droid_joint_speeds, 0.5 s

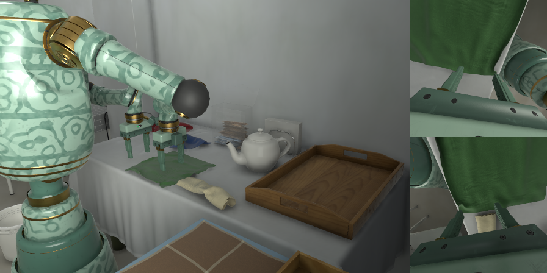R joints 49 57 -78 123 83 -96 6, 329 -240 63, 0 1 -100, 100 -1 0, 71. L joints 55 4 -86 96 87 -116 37, 326 -53 63, 1 0 -100, -100 0 -1, 67. Torso joints 345. Base. Camera -338 -1048 495, 68 66 -31, 68 -73 -5

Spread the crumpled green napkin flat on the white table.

[0.20, -0.14, 0.07, -0.28, 0.26, -0.10, -0.15, 0.52, 0.15, -0.05, 0.15, -0.29, 0.11, 0.03, -0.29, 0.54, 0.000, 0.000, 0.000, 0.000]
